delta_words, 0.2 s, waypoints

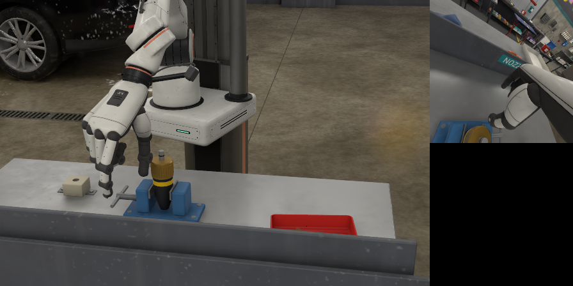R -193 544 1151, 1 100 0, -55 1 -84, 57, tips 23 15 176, 21 124 178, 9 62 105, -14 57 94, -30 55 84. Base. Camera 1521, -1 38 93, 100 2 0

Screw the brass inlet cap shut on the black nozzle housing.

R left 11 away 28 tipnear 1 ccw 2 open 5t498494500i500500500m500500499r500500499l500500500 B500500500
